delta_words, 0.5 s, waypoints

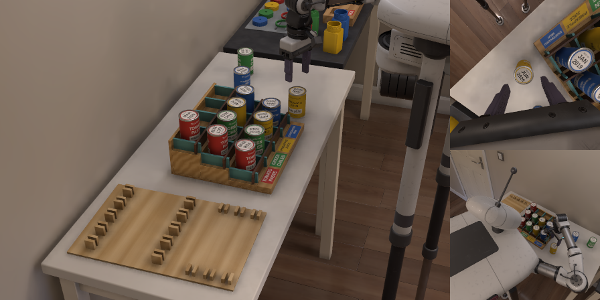R 182 910 1687, 0 100 0, -72 0 -70, 64. Base. Camera 1056, -2 57 82, 100 3 0

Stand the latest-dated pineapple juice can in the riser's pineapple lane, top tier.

R right 2 down 73 away 3 tipaway 0 B500500500
